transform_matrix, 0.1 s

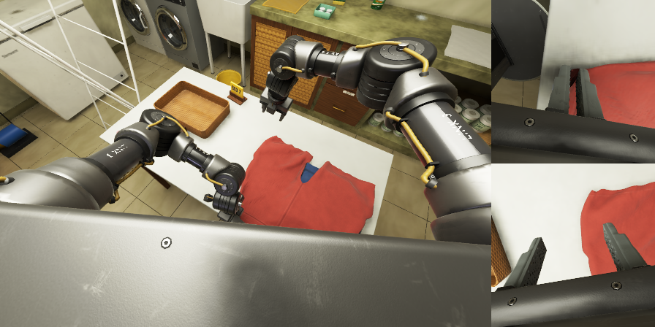R 656 -62 221, 28 0 -96, -42 -90 -12, 70. L 285 69 32, 8 -4 -100, 90 -43 9, 9. Base. Head 5 62. Camera 114 6 784, 47 4 -88, 9 -100 0
right matrix: 0.866 -0.416 0.277 0.656 -0.433 -0.901 -0.001 -0.062 0.250 -0.120 -0.961 0.221; gripper: 0.070
left matrix: 0.432 0.898 0.079 0.285 0.902 -0.431 -0.036 0.069 0.002 0.087 -0.996 0.032; gripper: 0.009
base: 0.000 0.000 0.000
head: 0.086 1.083

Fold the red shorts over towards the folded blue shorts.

right matrix: 0.866 -0.416 0.277 0.656 -0.433 -0.901 0.000 -0.062 0.250 -0.120 -0.961 0.200
left matrix: 0.432 0.898 0.079 0.285 0.902 -0.431 -0.034 0.069 0.003 0.086 -0.996 0.033; gripper: 0.005
head: 0.084 1.083
